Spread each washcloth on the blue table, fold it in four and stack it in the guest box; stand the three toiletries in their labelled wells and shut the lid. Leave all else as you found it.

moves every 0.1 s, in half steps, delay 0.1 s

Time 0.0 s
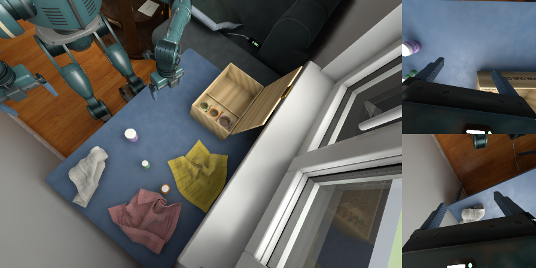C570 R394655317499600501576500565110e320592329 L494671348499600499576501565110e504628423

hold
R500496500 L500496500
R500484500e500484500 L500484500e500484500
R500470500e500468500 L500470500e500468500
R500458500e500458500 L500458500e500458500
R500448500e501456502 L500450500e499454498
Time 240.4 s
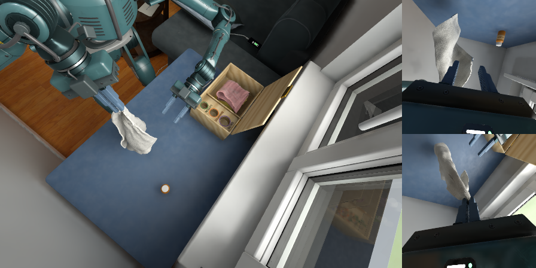C570 R470611296539590480591466525003e386599287 L497661311444538427579500439046e550644424

L478502441
R500500500500498500500 L476504445500500500497
L473508450
L471510454
L470512457
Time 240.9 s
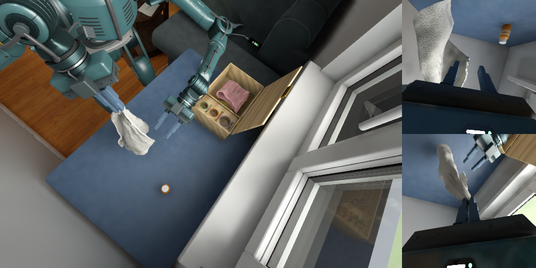C570 R470611296539590480591466526003e386599287 L490663297443538427579501439043e545646409

L470516460499498498497
L474516464
L481512474
L490508485
hold
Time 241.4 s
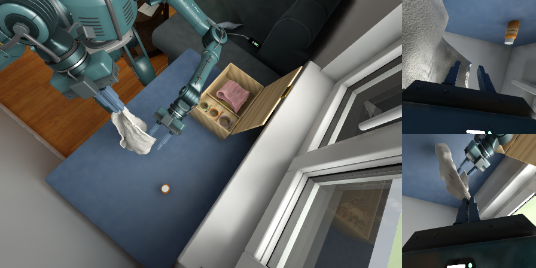C570 R470611296539590480591466526003e386599287 L484666289444538426580500440040e541648400

hold
hold
L500498500500500500492
hold
hold
hold
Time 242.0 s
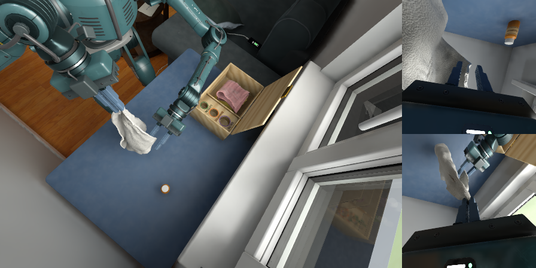C570 R470611296539590480591466526003e386599287 L484666288444538426580500440032e541647400

L498500501500500500492
hold
L500502500
L502502499500500500492
hold
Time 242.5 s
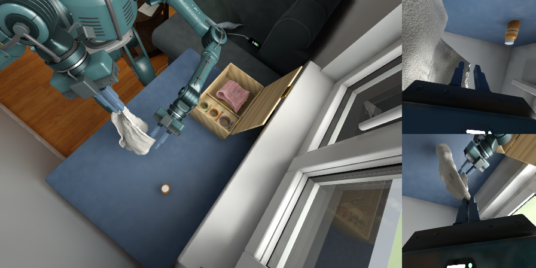C570 R470611296539590480591466526003e386599287 L484667288444538426580500440016e540648400

hold
L497500500500500500493
hold
hold
L502500499500500500492
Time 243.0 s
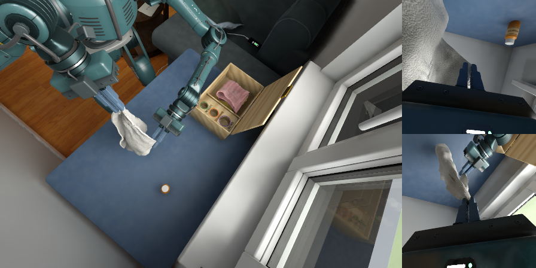C570 R470611296539590480591466526003e386599287 L484667288444538426580500440007e540648400

Le502494499
hold
L500500500
hold
hold
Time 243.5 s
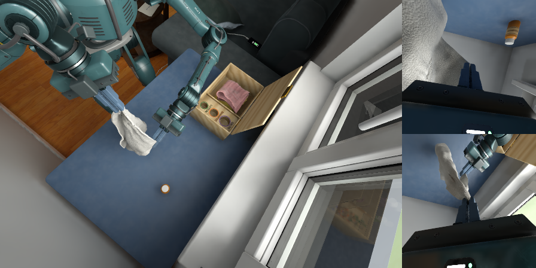C570 R470611296539590480591466526003e386599287 L484667288444538426580500440002e541647400

L499500498
hold
hold
R503502497495490504500 L508494507503498495500
R506504495491478505500 L517488512507496487500
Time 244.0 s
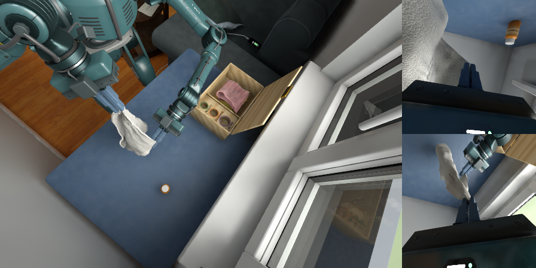C570 R470611296539590480590467528003e386599286 L484666288445539426580499440002e541646400

R508504491489472506500 L524480517511494481500
R508504488489470506500 L528476521512494480500
R511506488487468506500 L530468525512494480500
R514508489487466506500 L533466528514494479500
R513510487487466506500 L534466529514494479500e518438509
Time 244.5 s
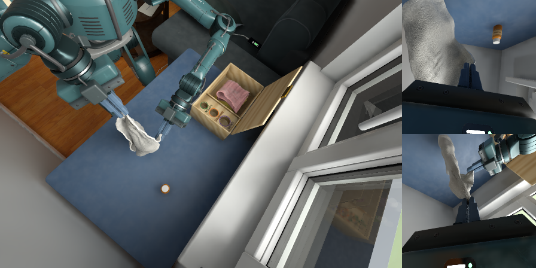C570 R473613293540590482579476556003e388600286 L492659294458556429582490444002e547632402

R514510486486466508500 L537466530512494477500e516442513
R514510486486466508500 L535466528512492477500e510450510
R517510486487466506500 L537466527512492477500e507448505
R516512485487466506500e507506499 L533472525514494479500e504454505
R516512485487466506500 L532474523514494479500
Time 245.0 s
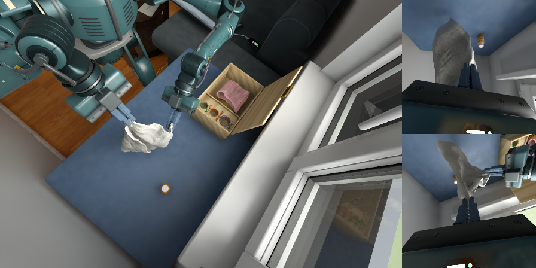C570 R477616289539590484559489580003e390602286 L501651302475571434583480447002e550618405

R517512486487468506500 L529478520513494482500
R517518486488468504500 L529482517515496483500
R520518487488468504500 L531482516515496483500
R520520484488468504500 L529484517516496482500
R522524482488468504500 L529484517516496482500
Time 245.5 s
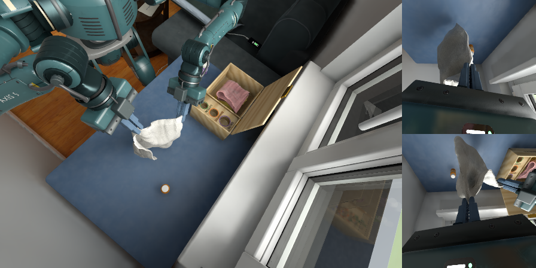C570 R482621285540591486533501595003e393604285 L509645307491582444581473448002e549609405

R523526481488468504500 L528484516515496483500
R525528483488468504500 L528486516515494483500
R525528483488468504500 L530486515515494483500
R525526483488468504500 L530486515516496485500
R522526482488468504500 L527486514516496485500
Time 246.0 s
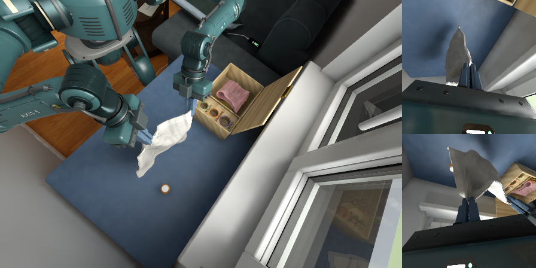C570 R488628280540591488503511599003e397608285 L517641311506589456579469447002e547602403

R522526482488470502500 L526486513515496483500
R520524484490470503500 L524488511513496484500
R518522488490472503500e513502500 L522490511512496486500e488474492
R517520489490474503500 L519490511512496486500
R512516490490476503500 L518490509512496486500
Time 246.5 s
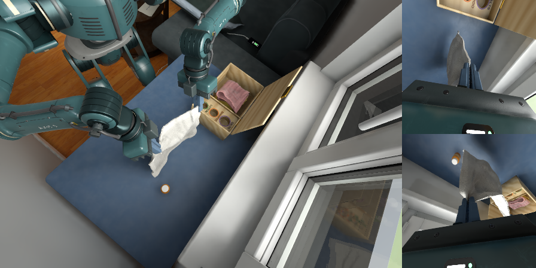C570 R493634277540591491476520595003e401610285 L523638314520592467576464446002e544596400

R511512491493478503500 L513492507511498488500
R506508495494486502500 L508496504
hold
hold
hold
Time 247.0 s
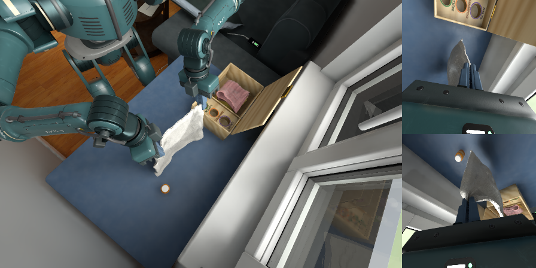C570 R495636275540591491466524591003e402611285 L525637315525593472575463445002e543594399

L500500500
hold
hold
hold
hold
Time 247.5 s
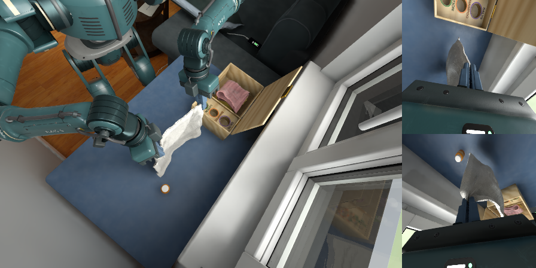C570 R495636275540591491466524591003e402611285 L525637315525593472575463445002e543594399

hold
hold
hold
hold
hold
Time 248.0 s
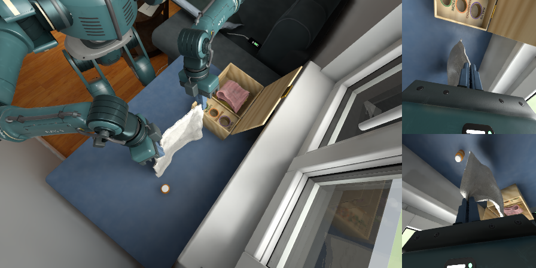C570 R495636275540591491466524591003e402611285 L525637315525593472575463445002e543594399

hold
hold
hold
hold
hold
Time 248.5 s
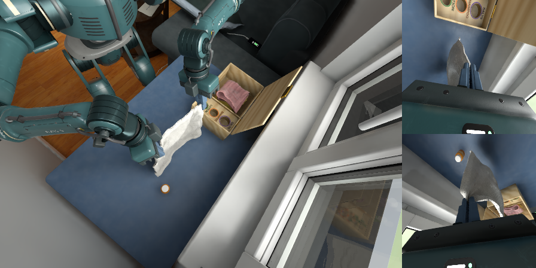C570 R495636275540591491466524591003e402611285 L525637315525593472575463445002e543594399

hold
hold
hold
hold
hold
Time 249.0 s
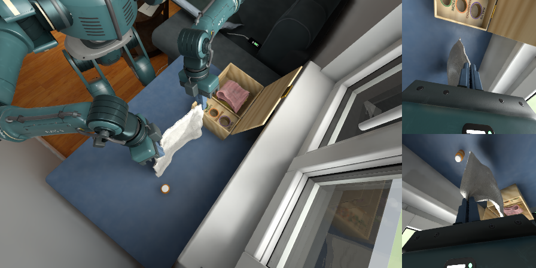C570 R495636275540591491466524591003e402611285 L525637315525593472575463445002e543594399

hold
hold
hold
hold
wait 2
R500508500495500504500 L501506502502498499500
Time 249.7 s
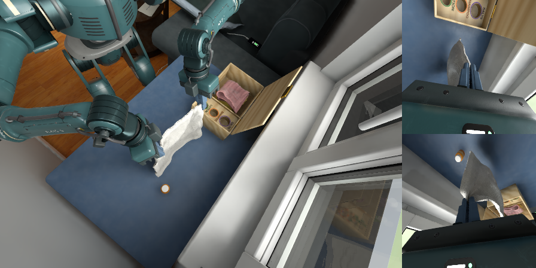C570 R495636275540591491466524591003e402611285 L525637315525593472575463445002e543594399

R497518500491502508500 L501514504503498497500
R497528500488502510500 L502520509503500495500
R497532500488502510500 L502524509505500493500
R496538501486502508500 L501526507506498495500
R493540501488504507500 L496530508
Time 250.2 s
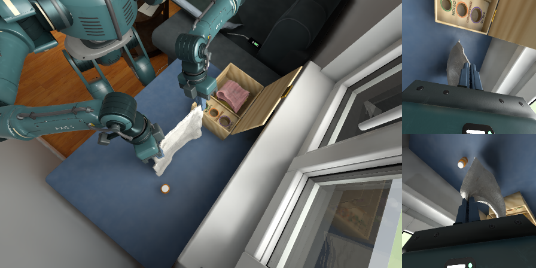C570 R494644275532593481466530589003e404612285 L526643317529593476574463444002e543596398

R487544506493502508500 L490536510503500500500
R480546513501500507500 L483542514504500502500
R469554522505500506500 L472548523504500505500
R461558529505500506500e468518495 L461554529504500505500e506518501
R452560536504500505500 L455560534504500505500e504518499
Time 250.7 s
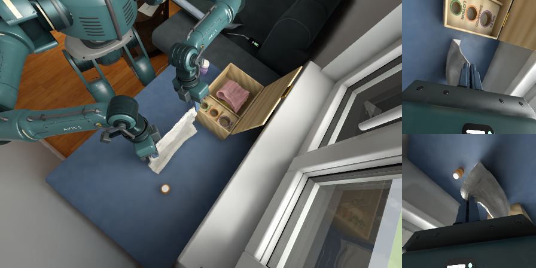C570 R487657280526594480465529589003e399617285 L520655322527594480575466443002e544600398

R447560540504500505500 L450562537504500505500e503522497
R444562542504500505500 L447566540505500506500e502524496
R444562542505498506500 L446562541505500506500e502530493
R446558541505498506500 L447558540505502506500e501530492
R449556539505500506500 L450556537505502506500e497524490
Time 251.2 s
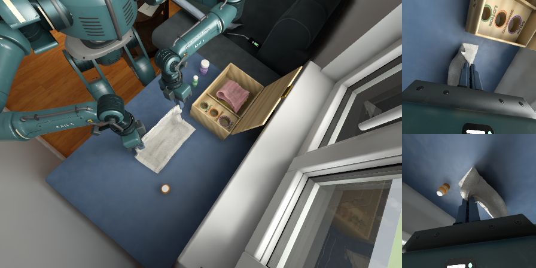C570 R473673291522596483464524590003e387623285 L506671333522596483576472442002e545607396

R452552536505500506500 L454552535505500506500e497526490
R454548535505500506500 L455548534505500506500e496530488
R452546536505500509500 L455546534505500509500e493528488
R452546536505498509500 L454546535505500509500
R452544536506500508500 L454544535506500508500
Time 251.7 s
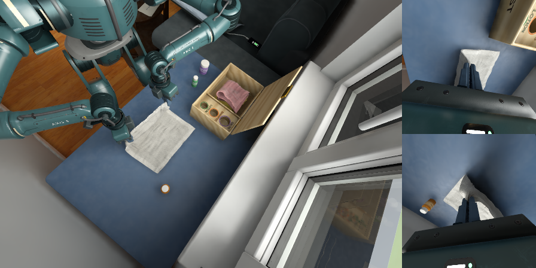C570 R460686301516598487463518591003e379629286 L494685342516598487578480441002e544614393

R454542535506500508500e475510507 L455542534506500508500
R455542534508500509500e479506506 L458540531508500509500
R460540533508500509500 L461536529508500509500
R461536529506500508500 L463536527506500508500
R466530525506500508500 L466532525506500508500
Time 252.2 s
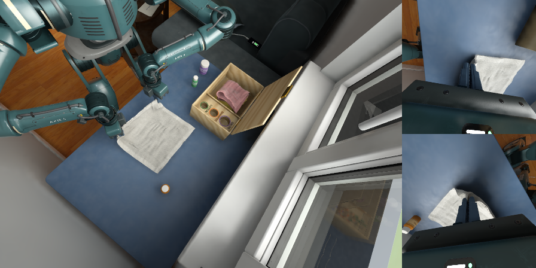C570 R448697310509599493462510592003e374631288 L483695350509599494579489440002e541622390

R472528523506500508500 L471528521505500509500
R475528520506500508500 L477526519505500509500
R475526517506500508500 L478524518505500506500
R477522516505500506500 L480522516505500506500
R481518515505498506500 L483520514505500506500
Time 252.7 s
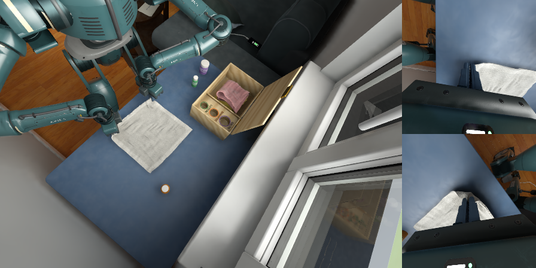C570 R441704315502600498462503592003e371634289 L476702355502600498580497440002e540628389

R486514511504498505500 L488514510505500506500
R494508505503500503500
L498502501
hold
R500500500 L500500500
L500500500500500500510
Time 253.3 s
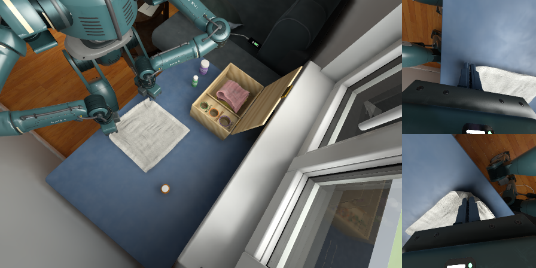C570 R439706317500600500461500592003e371635289 L474704357500600500580500440002e539630389

R496498501501502504500 L498500501500500500505
R488496502501502507500 L497500503500500500505
R484494500500502510500 L495500504
R482494499500504513500 L495502504500500500511
R482496499500504513500 L497502505
